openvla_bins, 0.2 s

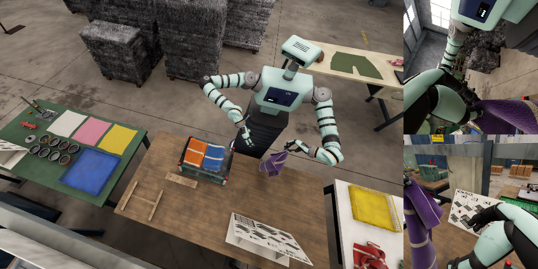R 312 32 1005, 68 46 57, -13 84 -53, 61, tips 13 3 105, 18 76 105, 3 76 105. L 483 81 924, -53 39 76, 38 90 -20, 1, tips 14 -31 104, 18 -44 106, 3 -44 105. Base. Camera 2125, 2 -53 -85

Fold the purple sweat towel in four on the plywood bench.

128 128 128 128 128 128 191 128 128 128 128 128 128 128 128 128 128 127 131 114 136 134 0 128 128 128 128 128 128 128 128 128 128 128 128
